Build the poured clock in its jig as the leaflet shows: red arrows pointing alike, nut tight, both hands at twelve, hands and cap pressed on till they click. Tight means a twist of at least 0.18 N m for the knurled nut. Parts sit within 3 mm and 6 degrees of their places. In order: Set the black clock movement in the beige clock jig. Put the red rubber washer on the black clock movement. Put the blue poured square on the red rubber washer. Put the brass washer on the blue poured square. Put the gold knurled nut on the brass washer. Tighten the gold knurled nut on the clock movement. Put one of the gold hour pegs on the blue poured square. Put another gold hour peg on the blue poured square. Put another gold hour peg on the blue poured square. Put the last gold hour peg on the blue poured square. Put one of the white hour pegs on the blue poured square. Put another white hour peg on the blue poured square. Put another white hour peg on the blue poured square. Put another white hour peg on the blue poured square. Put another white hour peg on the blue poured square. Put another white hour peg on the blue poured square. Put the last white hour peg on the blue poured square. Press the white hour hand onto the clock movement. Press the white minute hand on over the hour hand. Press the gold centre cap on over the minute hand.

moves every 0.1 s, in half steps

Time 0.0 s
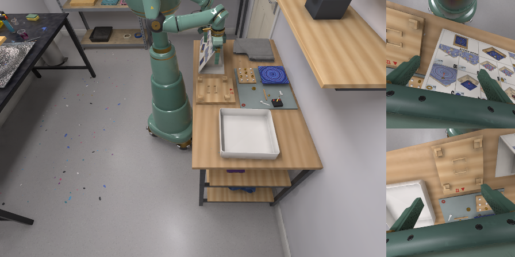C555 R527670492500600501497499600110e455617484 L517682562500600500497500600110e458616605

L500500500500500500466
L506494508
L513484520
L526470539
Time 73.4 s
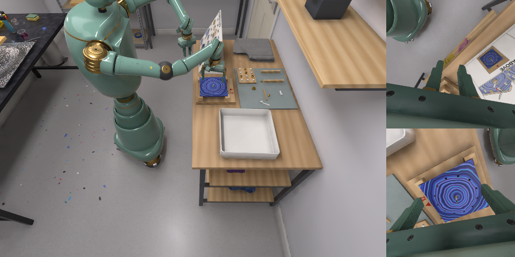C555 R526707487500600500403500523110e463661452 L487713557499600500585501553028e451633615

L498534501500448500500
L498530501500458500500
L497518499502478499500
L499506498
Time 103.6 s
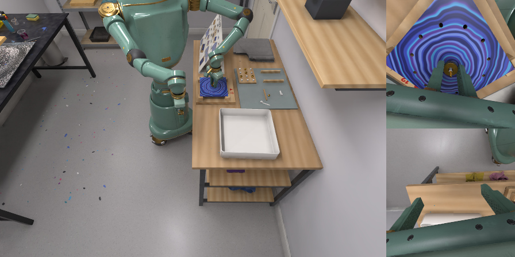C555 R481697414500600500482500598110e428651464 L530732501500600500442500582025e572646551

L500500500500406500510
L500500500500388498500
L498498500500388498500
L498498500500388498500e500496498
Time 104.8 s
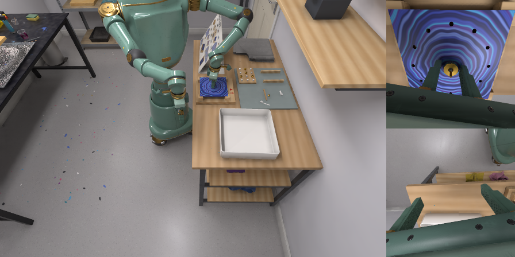C555 R481697414500600500482500598110e428651464 L530732501500600500478500402035e572646551

L500500500500388500500
L500500502502388500500
L498498502502388500500
L498498500500388498500e500496496
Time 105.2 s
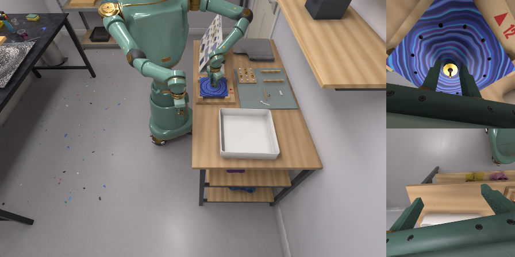C555 R481697414500600500482500598110e428651464 L530732501500600500557500418035e572646552

L500500500500388498500
L500500500500388498500
L500498500500390500500
L498498500500390500500
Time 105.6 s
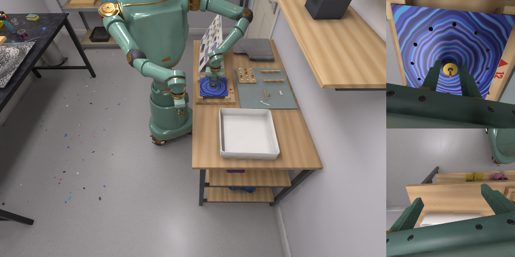C555 R481697414500600500482500598110e428651464 L530732501500600500600500495035e572646551

L500500502500386500500
L500500502500386498500e500496498
L500498502500388498500
L498498500500388500500
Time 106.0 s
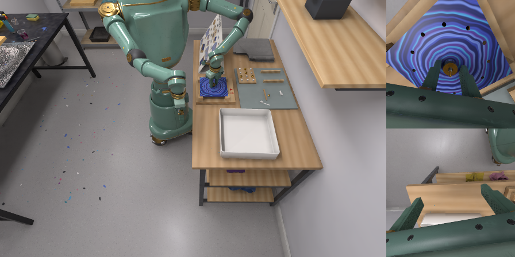C555 R481697414500600500482500598110e428651464 L530732501500600500571500571035e572646551

L498500500500388500500
L500500500500388500500
L500498502500396498500
L500498502500434500500
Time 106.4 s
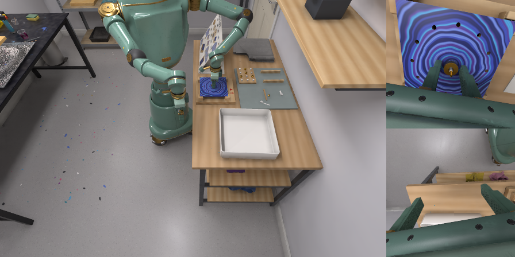C555 R481697414500600500482500598110e428651464 L530732501500600500498500600035e572646552

L498500500500474500500
hold
hold
L500498502500546500485
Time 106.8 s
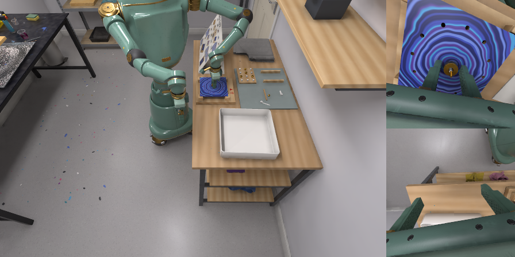C555 R481697414500600500482500598110e428651464 L530732501500600500487500599035e572647552

L500498502500592500500e502492498
L500498500500610502500
L500498500500612502500
L500498500500614502494
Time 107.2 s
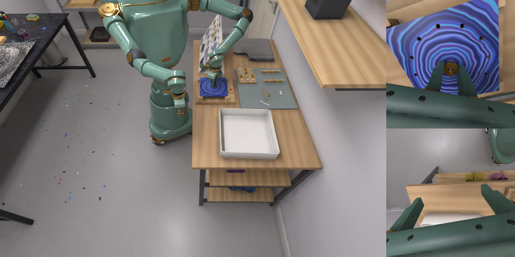C555 R481697414500600500482500598110e428651464 L530732501500600500557500582025e572646551

L500498500498612500500
L500498500498612500500
L500498502500614500500
L500500502500612500500
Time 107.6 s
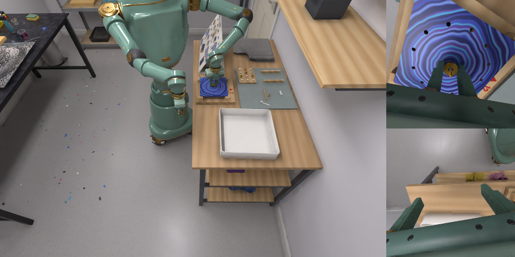C555 R481697414500600500482500598110e428651464 L530732501500600500599500514025e572646552

L500500502500612500500e500494496
L500500502500614502500
L500500502500614502500
L500500502500612500500
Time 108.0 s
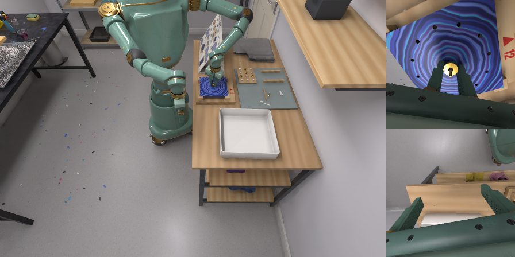C555 R481697414500600500482500598110e428651464 L530732501499600500577500437025e572646551

L500500500500612500500
L500500500500612500500
L500500500500612500500
L500500500500612500500
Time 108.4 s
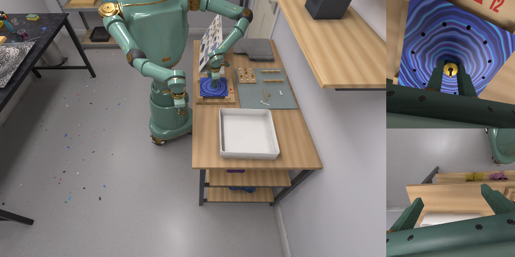C555 R481697414500600500482500598110e428651464 L530732501500600500505500400025e572646551

L500498500500612502500
L500498502500612502500e500494498
L500500502500614500500
L500500500498612500500
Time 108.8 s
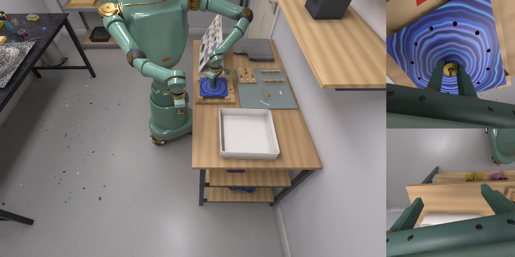C555 R481697414500600500482500598110e428651464 L530733501500600500431500428025e572646551

L500498500500614502500
L500498500500612502500
L500498500498612500500
L500498500498612500500
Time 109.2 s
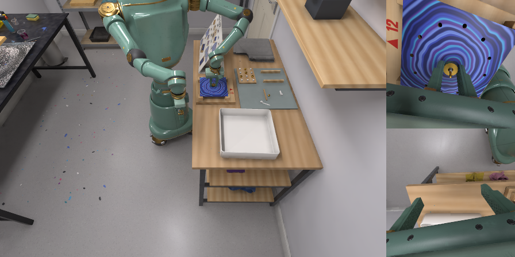C555 R481697414500600500482500598110e428651464 L530733501500600500400500503025e572646551

L500498500500612502500
L500500500500614502500e500494496
L500500500500604502500
L500498500500566500500
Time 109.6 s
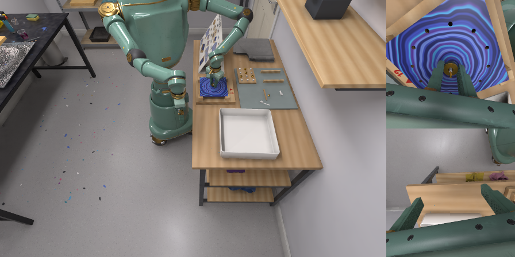C555 R481697414500600500482500598110e428651464 L530733501500600500433500574025e572645551

hold
L500500500500504500500
hold
hold
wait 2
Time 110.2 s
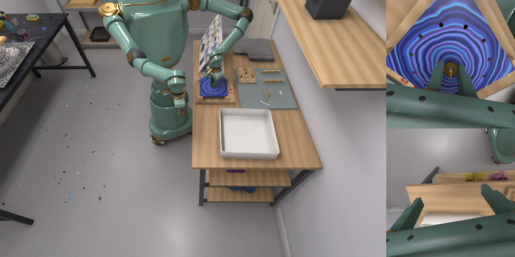C555 R481697414500600500482500598110e428651464 L530733501500600500442500581025e572645551

L500498500500454500514
L500498500500408500510
L500498502500390498500
L498500502500388498500
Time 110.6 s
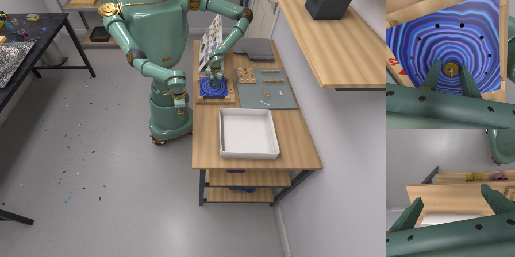C555 R481697414500600500482500598110e428651464 L530733501500600500409500540035e572646551

L498500500500388498500
L500498500500388500500
L500498502500388500500e500496498
L500498502500388498500
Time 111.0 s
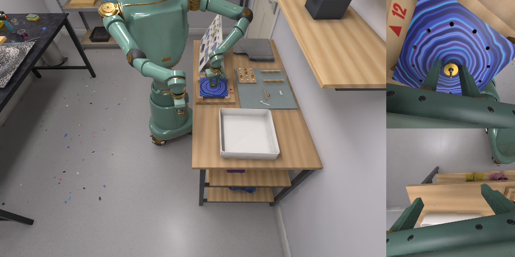C555 R481697414500600500482500598110e428651464 L530732501500600500405500469035e572646551

L498498500500390498500
L498500500500388500500
L500500500500388500500
L500498500502388498500
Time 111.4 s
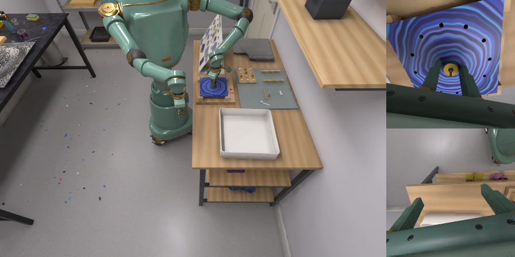C555 R481697414500600500482500598110e428651464 L530732501500600500468499405035e572646551

L498498502502388498500
L498498502500388498500
L500500502500388498500e500496498
L500500500500388500500
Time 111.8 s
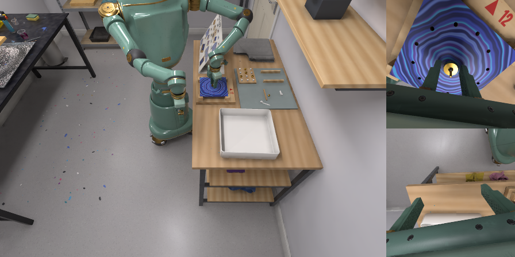C555 R481697414500600500482500598110e428651464 L530732501500600500548500412035e572646551

L500498500500388500500
L500498500500388500500
L500498500500388498500
L500500502500388498500
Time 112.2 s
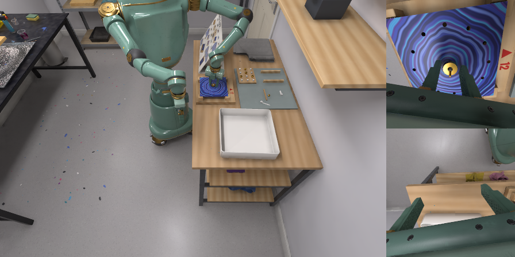C555 R481697414500600500482500598110e428651464 L530732501500600500597500476035e572646551

L498500502500388500500e500496496
L498498502500388500500
L500498500500388500500
L500498500500388500500
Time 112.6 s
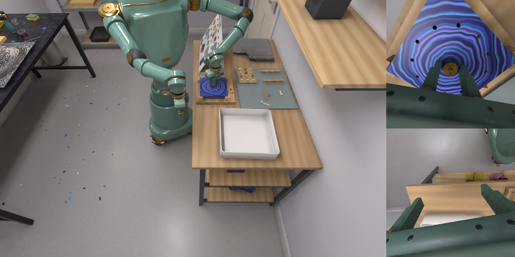C555 R481697414500600500482500598110e428651464 L530732501500600500584500555035e572646551

L500498500500388500500
L498498500500388498500
L498500500502386498500
L500500502500394500500
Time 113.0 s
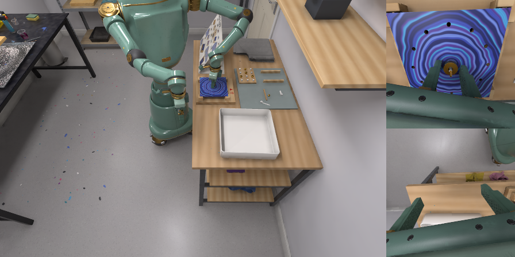C555 R481697414500600500482500598110e428651464 L530732501500600500516500599035e572646551

L500498502500434500500
L500498502500474500500
hold
L498500500
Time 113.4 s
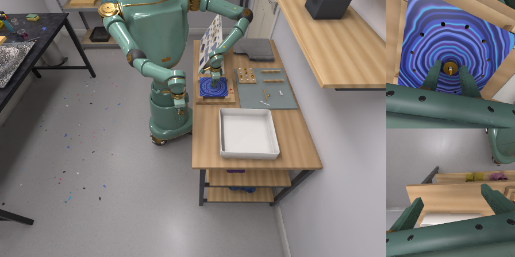C555 R481697414500600500482500598110e428651464 L530732501500600500486500599035e572646552

L498500500500510500485
L500500500500548500500e500494496
L500500500500588500500
L500500500500608500500
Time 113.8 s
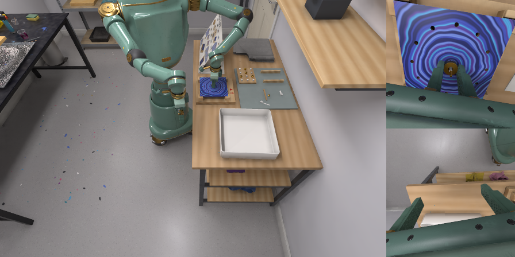C555 R481697414500600500482500598110e428651464 L530732501500600500510500600025e572646551

L500500502500610502500
L500500502500612502494
L500500502500612502500
L500500502500614500500
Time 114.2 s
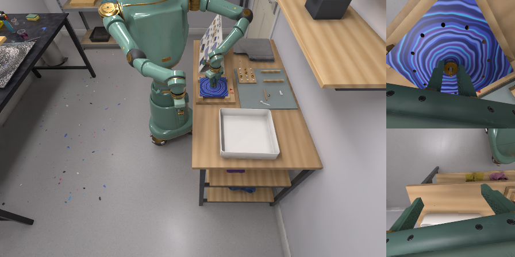C555 R481697414500600500482500598110e428651464 L530732501500600500585500552025e572646551

L500500502500612500500e500494496
L500500500500614502500
L500500500500612502500
L500500502500614502500
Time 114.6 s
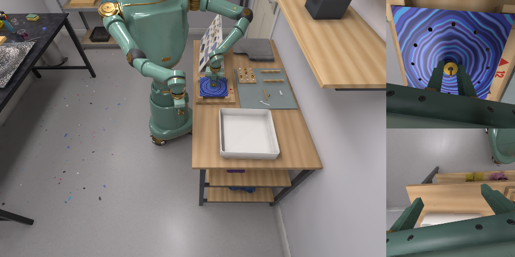C555 R481697414500600500482500598110e428651464 L530732501500600500596500473025e572646551

L500500502500612500500
L500500502500612500500
L500500500500614500500
L500500500500612502500
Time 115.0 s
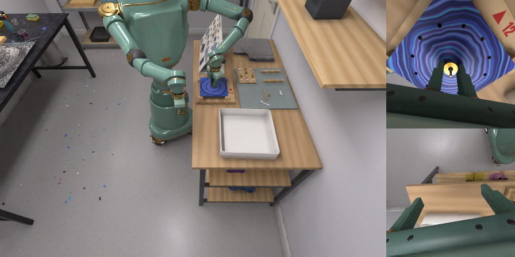C555 R481697414500600500482500598110e428651464 L530732501500600500545500411025e572646551

L500500500500612502500e500496496
L500500502500612502500
L500500502500612500500
L500500500500612500500
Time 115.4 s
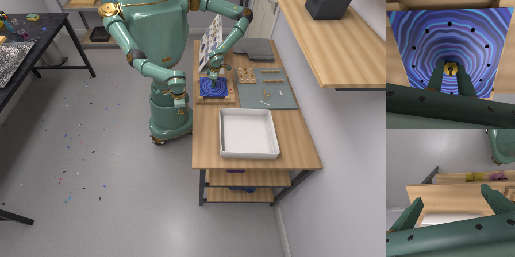C555 R481697414500600500482500598110e428651464 L530732501500600500465500406025e572646551

L500500500500612500500
L500500500500612502500
L500500500500612502500
L500498500500614502500e500496498
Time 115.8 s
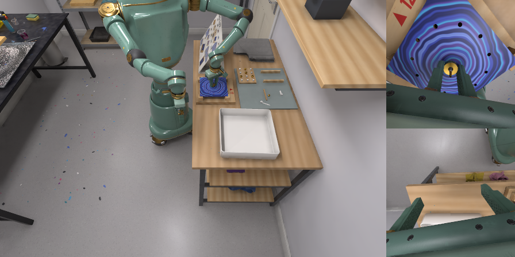C555 R481697414500600500482500598110e428651464 L530732501500600500407500462025e572646551

L500500500498614500500
L500500500498612502500
L500500500500612502500
L500500500500612502500
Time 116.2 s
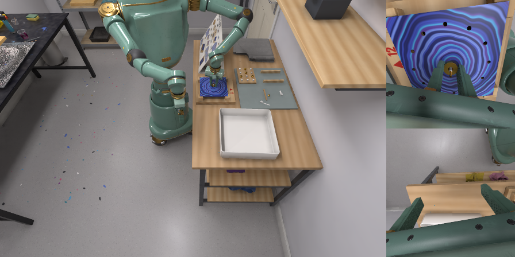C555 R481697414500600500482500598110e428651464 L530732501500600500406500534025e572646551

L500500500500604502500
L500500500500568502500
L500500500500526500500
hold
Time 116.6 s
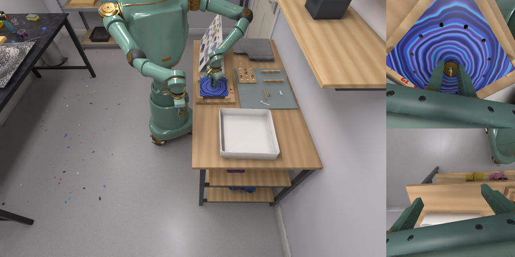C555 R481697414500600500482500598110e428651464 L530732501500600500442500581025e572646551

hold
L500500500500454500515e500494496
L500500500500408500510
L498498500500388500500
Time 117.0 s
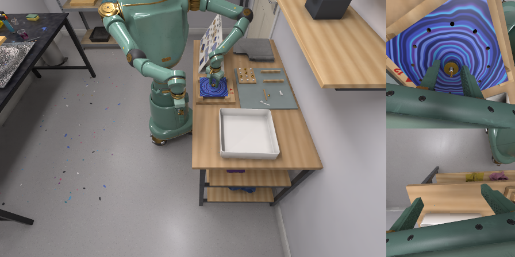C555 R481697414500600500482500598110e428651464 L530732501500600500419500558035e572645551

L498498502500388500500
L498498502500386498500
L500500500500388498500
L500500500500388498500
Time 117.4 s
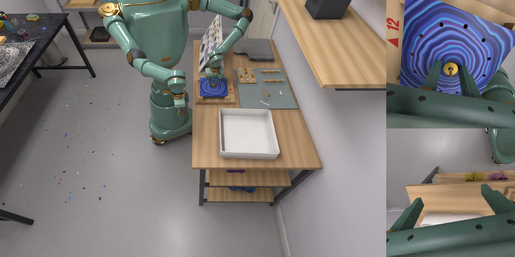C555 R481697414500600500482500598110e428651464 L530732501500600500402500480035e572646551

L500500500500386500500e500496496
L498498502500386500500
L498498500502388498500
L500498502502390498500
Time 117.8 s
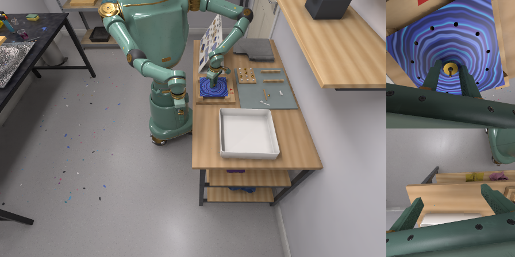C555 R481697414500600500482500598110e428651464 L530732501500600500449500414035e572645551

L500500500500388500500
L500500502500386500500
L500498500500388498500
L500498500500388498500
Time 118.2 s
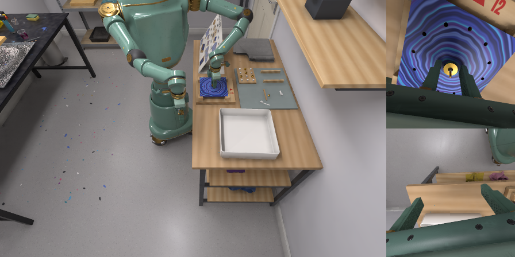C555 R481697414500600500482500598110e428651464 L530732501500600500529500404035e572646551

L498500500500388498500
L498500502500390500500e498498496
L500498502500390500500
L500498500500386500500
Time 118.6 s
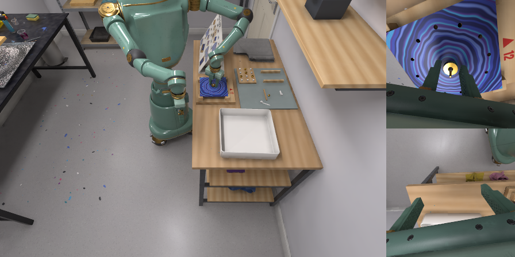C555 R481697414500600500482500598110e428651464 L530732501500600500590500456035e572646551

L500498500500388500500
L500500500502388500500
L500500502502388498500
L498500502500386498500e500496496
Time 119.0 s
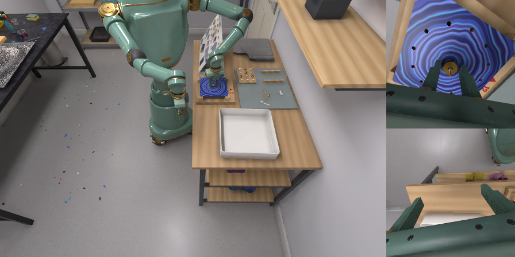C555 R481697414500600500482500598110e428651464 L530732501500600500593500536035e572646551

L498498500500386498500
L500498500500388500500
L500498500500388500500
L500498500500388498500
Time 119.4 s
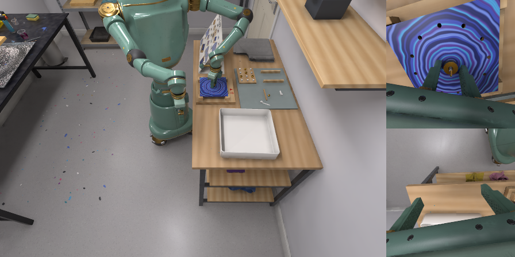C555 R481697414500600500482500598110e428651464 L530732501500600500536500593035e572646551

L498498500500396498500
L498500500500434500500
L500500502500474500500
L500500502
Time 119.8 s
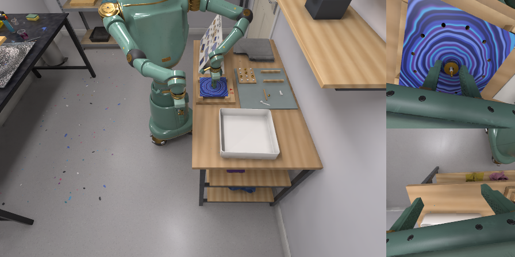C555 R481697414500600500482500598110e428651464 L530732501500600500487500599035e572646551

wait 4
L498500502
hold
hold
hold
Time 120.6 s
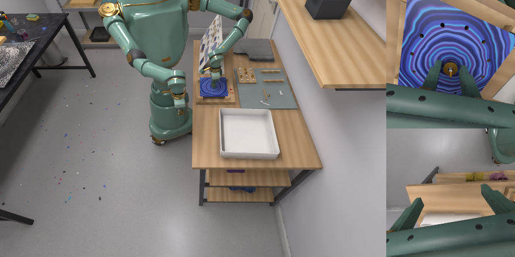C555 R481697414500600500482500598110e428651464 L530732501500600500487500599035e572646551

L500498502500546500485
L500498502500592502500
L500500500500612502500e500494496
L500500500498610502500
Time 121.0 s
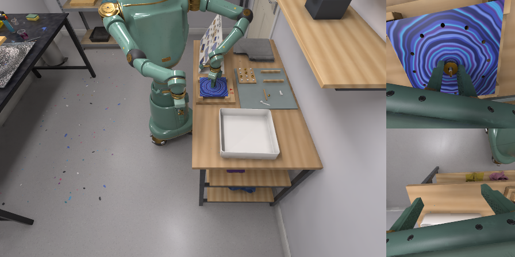C555 R481697414500600500482500598110e428651464 L530732501500600500548500588025e572646551

L500500500498614500500
L500500500500612500494
L500500502500612500500
L500500502500614502500
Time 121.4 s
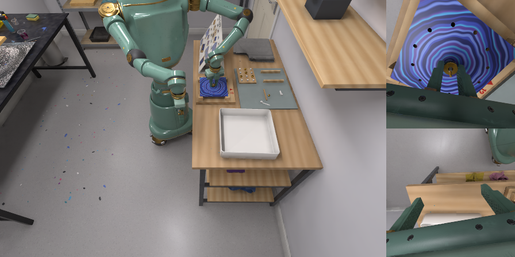C555 R481697414500600500482500598110e428651464 L530732501500600500594500534025e572646551

L500500502500612502500
L500500502500612500500
L500500500500614500500e500496496
L500500500500612500500
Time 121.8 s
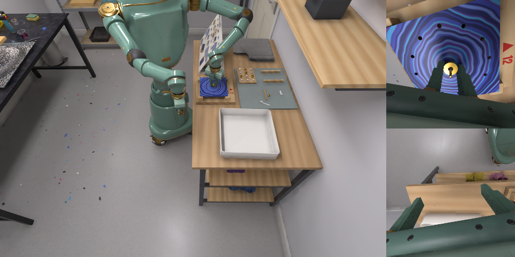C555 R481697414500600500482500598110e428651464 L530732501500600500583500445025e572646551

L500500502500614502500
L500500502500612502500
L500500502500612502500
L500500502500614500500
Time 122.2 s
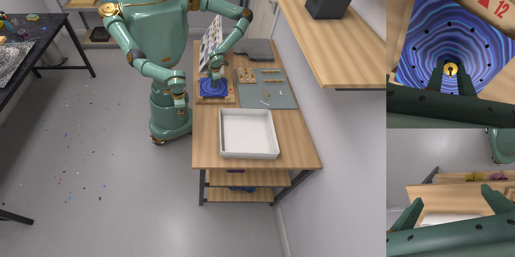C555 R481697414500600500482500598110e428651464 L530732501500600500516500401025e572646551

L500500502500612500500e500494496
L500500502500612500500
L500500502500612502500
L500500502500612502500
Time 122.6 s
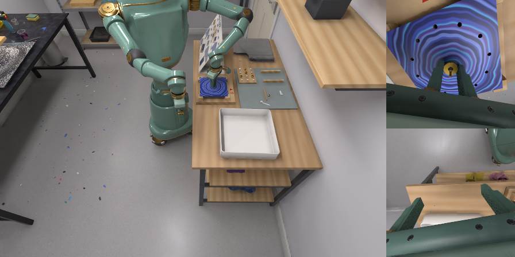C555 R481697414500600500482500598110e428651464 L530732501500600500438500422025e572646551

L500500502500612502500
L500500502498612500500
L500500502498612502500
L500500502500612502500
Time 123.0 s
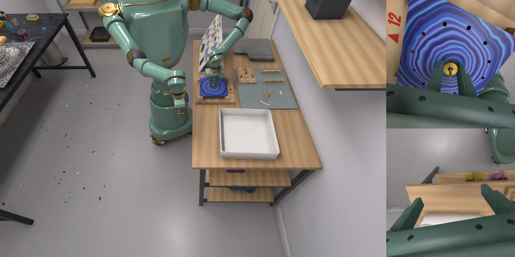C555 R481697414500600500482500598110e428651464 L530733501500600500400500492025e572646551

L500500502500612502500e500494496
L500500502500614500500
L500500502500612500500
L500500502500604502500
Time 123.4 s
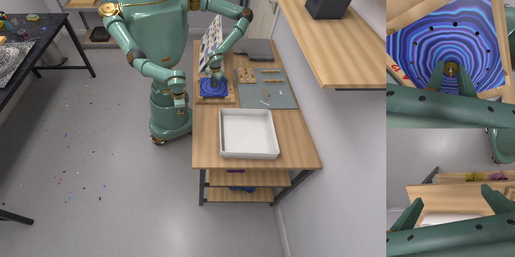C555 R481697414500600500482500598110e428651464 L530733501500600500420500560025e572645551

L500498502500568502500
hold
hold
hold
